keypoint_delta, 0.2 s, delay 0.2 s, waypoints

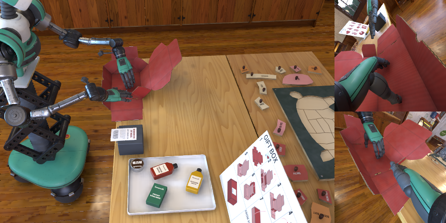R -287 1036 1222, -11 97 23, 76 -7 65, 29, tips 55 104 74, 26 142 99, 4 154 102, -18 144 98, -39 121 88. L -246 1077 1475, 15 99 2, -29 2 96, 96, tips 15 11 122, 21 -106 124, 4 -106 126, -13 -107 122, -28 -105 102. Base. Camera 1892, 0 66 75, 100 1 0

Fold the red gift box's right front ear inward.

R398543425542505518552485514t500500500i500502497m501500501r500499501l500501497 L501508501498501498497500498t501496501i500500500m500498499r500500500l499499500 B500500500
